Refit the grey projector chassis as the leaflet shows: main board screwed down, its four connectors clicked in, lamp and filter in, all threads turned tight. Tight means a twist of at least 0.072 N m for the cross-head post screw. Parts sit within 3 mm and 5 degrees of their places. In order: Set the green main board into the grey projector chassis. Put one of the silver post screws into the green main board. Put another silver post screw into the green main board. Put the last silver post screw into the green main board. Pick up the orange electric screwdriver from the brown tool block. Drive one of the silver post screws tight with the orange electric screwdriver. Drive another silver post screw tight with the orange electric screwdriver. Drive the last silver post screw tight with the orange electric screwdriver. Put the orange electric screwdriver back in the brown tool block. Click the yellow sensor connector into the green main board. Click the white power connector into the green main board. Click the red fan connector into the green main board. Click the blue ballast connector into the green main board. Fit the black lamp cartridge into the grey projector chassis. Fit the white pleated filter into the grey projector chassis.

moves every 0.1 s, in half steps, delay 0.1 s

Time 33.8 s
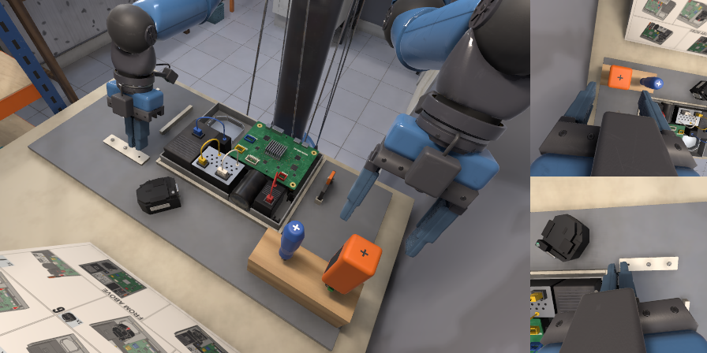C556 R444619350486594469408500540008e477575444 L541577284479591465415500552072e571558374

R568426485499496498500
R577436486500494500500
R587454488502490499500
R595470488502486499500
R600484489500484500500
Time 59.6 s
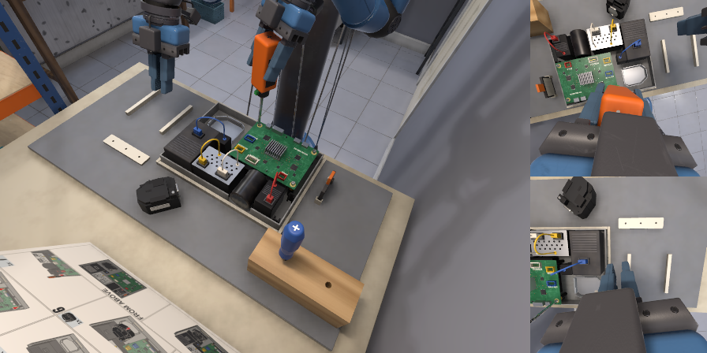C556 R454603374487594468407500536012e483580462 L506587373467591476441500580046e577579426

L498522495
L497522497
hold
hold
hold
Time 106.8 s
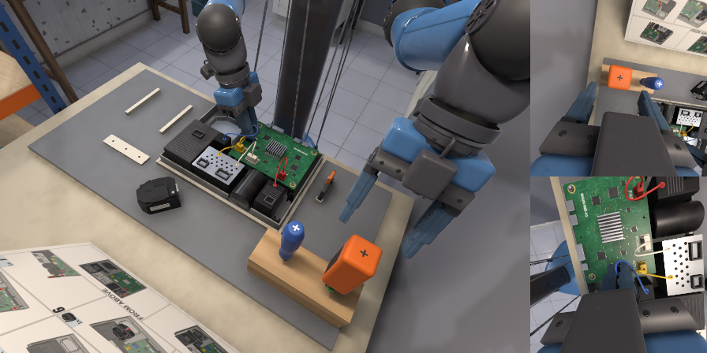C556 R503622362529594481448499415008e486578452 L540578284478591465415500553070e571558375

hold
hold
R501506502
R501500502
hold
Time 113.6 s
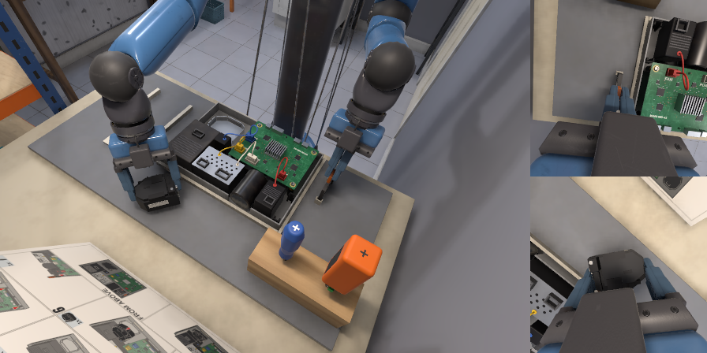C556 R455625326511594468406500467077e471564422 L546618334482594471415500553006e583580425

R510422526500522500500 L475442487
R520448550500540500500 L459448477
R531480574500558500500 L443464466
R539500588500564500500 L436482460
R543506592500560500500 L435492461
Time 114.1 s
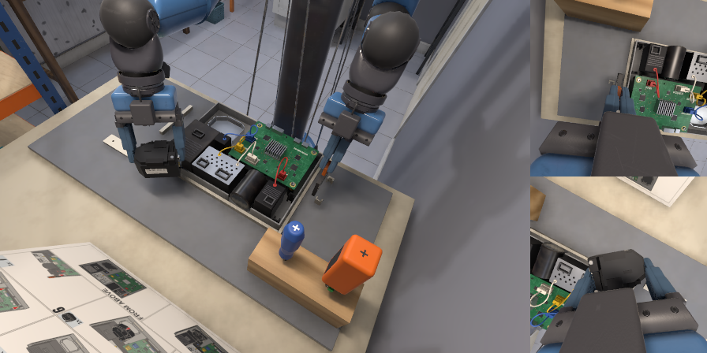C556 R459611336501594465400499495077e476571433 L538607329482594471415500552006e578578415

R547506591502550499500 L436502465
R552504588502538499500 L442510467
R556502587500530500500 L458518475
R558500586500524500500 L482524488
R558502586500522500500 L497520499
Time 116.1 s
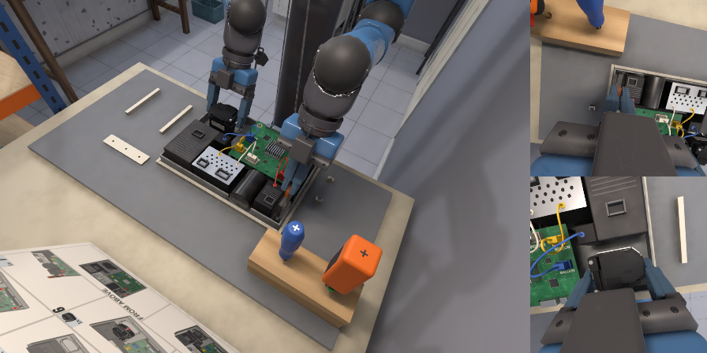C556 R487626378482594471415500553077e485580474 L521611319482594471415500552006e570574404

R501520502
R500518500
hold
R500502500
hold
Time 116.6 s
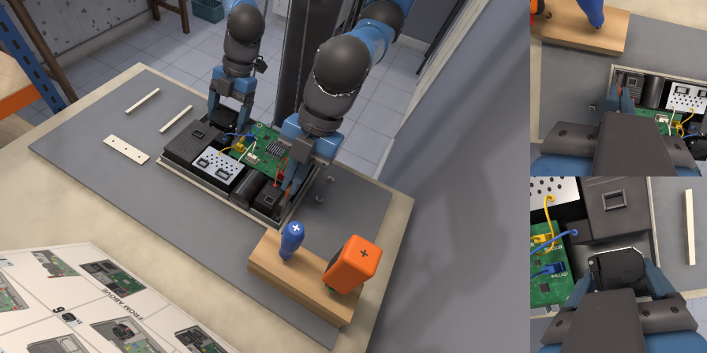C556 R487631378482594471415500553077e485580474 L521611319482594471415500552006e570574404

hold
hold
hold
R500498500500500500500
hold
hold
hold
R500500500500500500510
R500500500500500500509
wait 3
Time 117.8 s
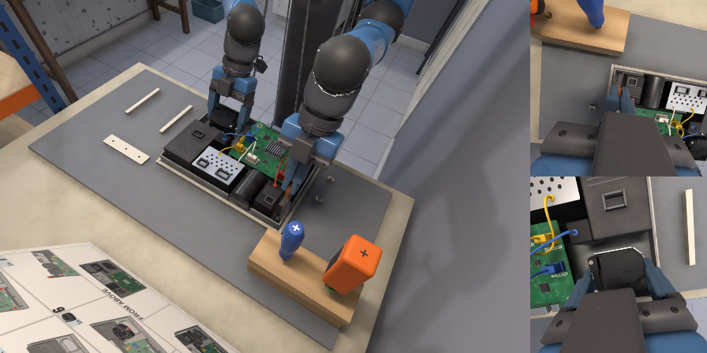C556 R487631378482594471415500553087e485580474 L521611319482594471415500552006e570574404

hold
R500494500
R500480500
R499460503
R493432505500498500500
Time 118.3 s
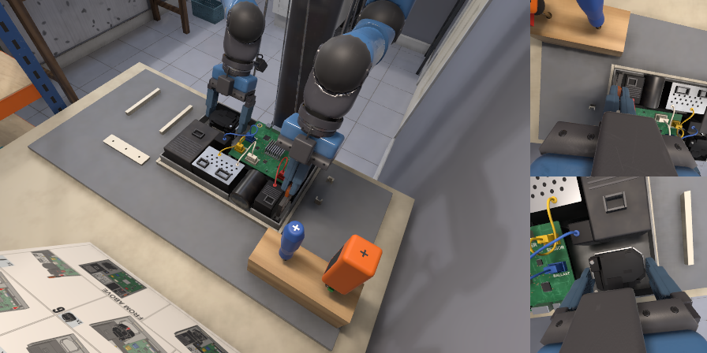C556 R487627378482594471415500552086e485580474 L521611319482594471415500552006e570574404

R478422514500494500500
R448440532500484500500
R425464548500476500500
R415474555500474500500
R415478555501474502500
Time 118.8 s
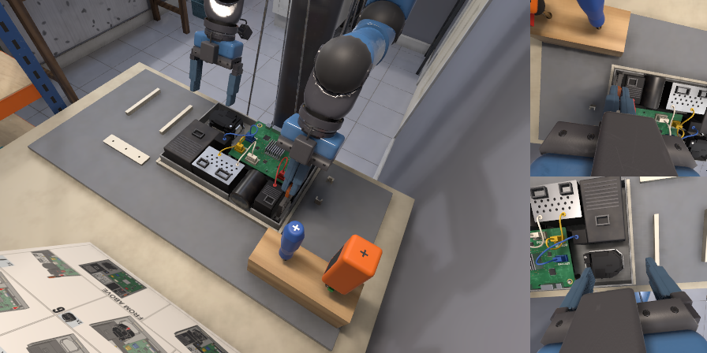C556 R476613385486594469409501542086e486580480 L521611319482594471415500552006e570574404

R419480554501476502500
R428482545501478502500
R448486532501484502500
R469492518501490502500
R486498508
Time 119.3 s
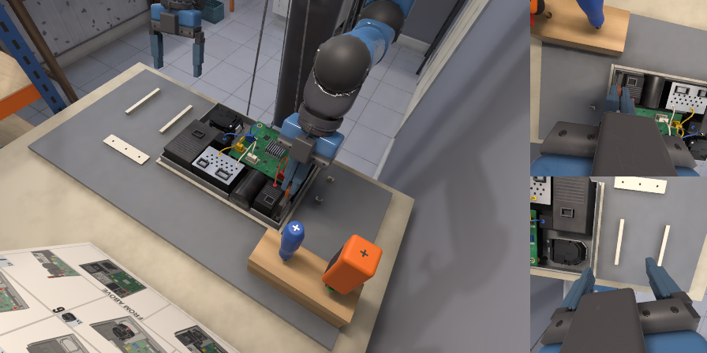C556 R456607398493594466402500521086e492579486 L521611319482594471415500552006e570574404

hold
hold
hold
hold
L500502500
L501504502
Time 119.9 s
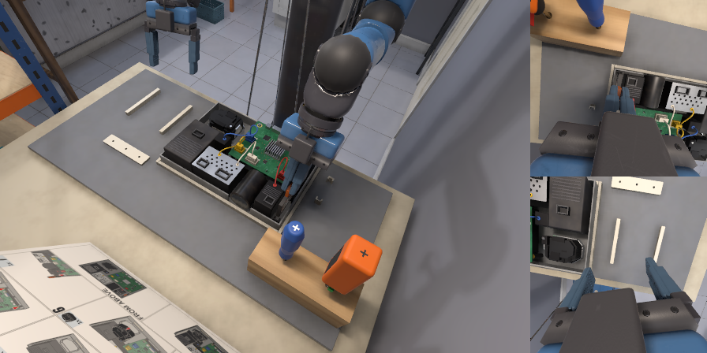C556 R455607399493594467402500520086e492579486 L521611319482594471415500552006e570574404

L502508504
L501510502
L501510502
L501510502
L500510500
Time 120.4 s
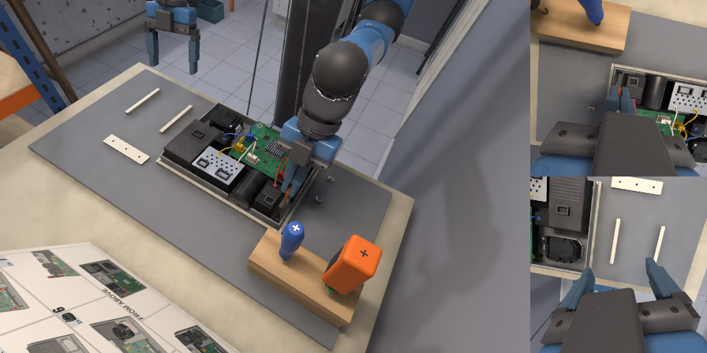C556 R455607399493594467402500520086e492579486 L521614320482594470415500552006e570574405

L501514502
L501512502
L501510502
L501510502
L501510502
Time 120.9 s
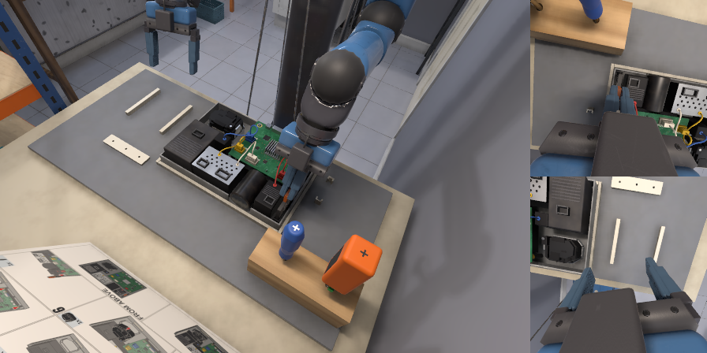C556 R455607399493594467402500520086e492579486 L521617320482594470415500552006e571575406

L501510502
L501512502
L501512502
L501508502
hold
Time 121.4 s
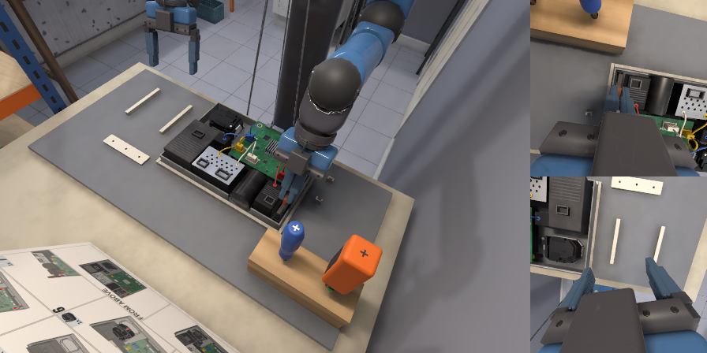C556 R455607399493594467402500520086e492579486 L521620320482594470415500552006e571575406

hold
L501500502502500499511
hold
hold
hold
hold
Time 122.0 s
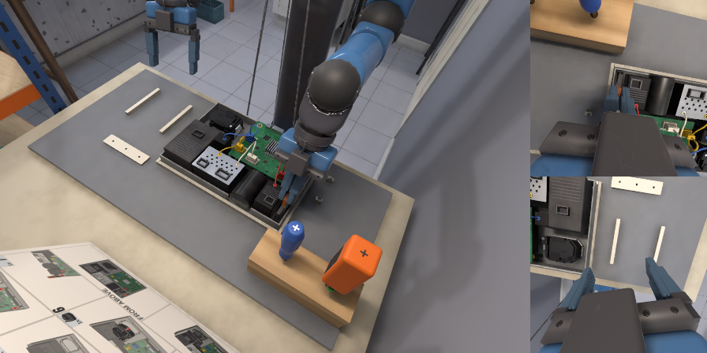C556 R455607399493594467402500520086e492579486 L521620320482594471415500552017e571575406

hold
L500496500
L500484500
L503470501500500500506
L512448508
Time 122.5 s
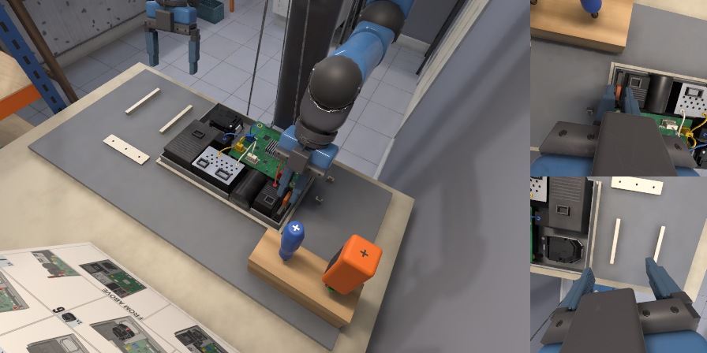C556 R455607399493594467402500520086e492579486 L522617320483594471415500552017e571575406

L528434518500500500520
R501498502 L550444535
L569462546500500500524
L575474552
L570478550500500500505
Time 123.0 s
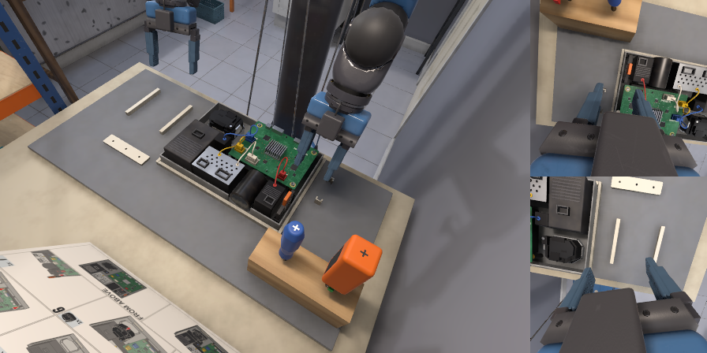C556 R455607399493594467402500520086e492579486 L534604328482594471415500552050e575577411

L551484536
L534490522
L516496511502500499500
hold
hold
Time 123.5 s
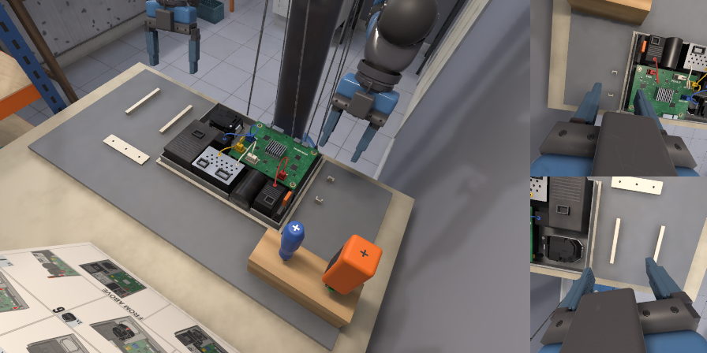C556 R455607399493594467402500520086e492579486 L544601335482594471415500552055e581579420

hold
hold
hold
L501498502
hold
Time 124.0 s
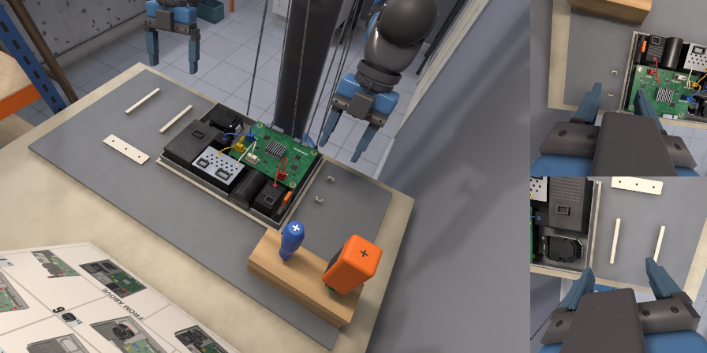C556 R455607399493594467402500520086e492579486 L544601335482594471415500552055e581579420

hold
hold
hold
hold
hold
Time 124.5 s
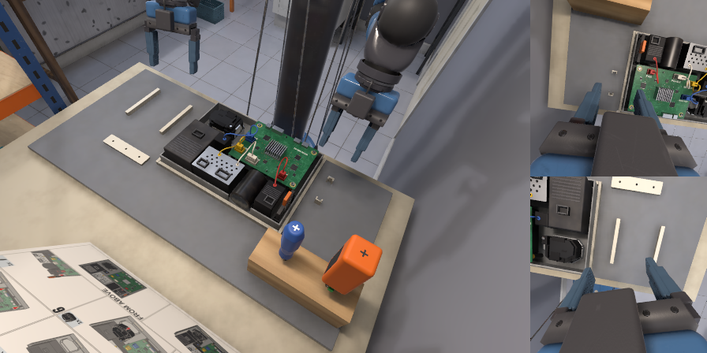C556 R455607399493594467402500520086e492579486 L544601335482594471415500552055e581579420

hold
hold
hold
hold
hold
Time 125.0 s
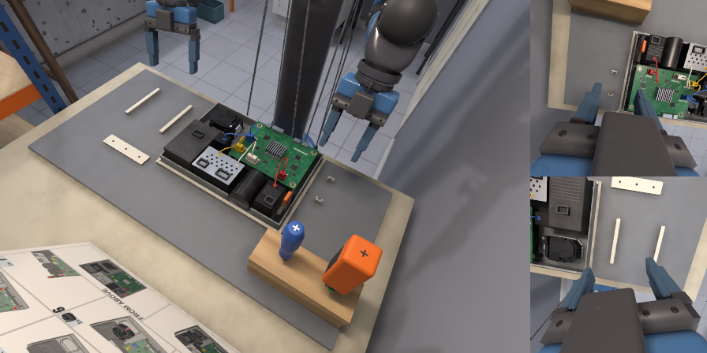C556 R455607399493594467402500520086e492579486 L544601335482594471415500552055e581579420

done
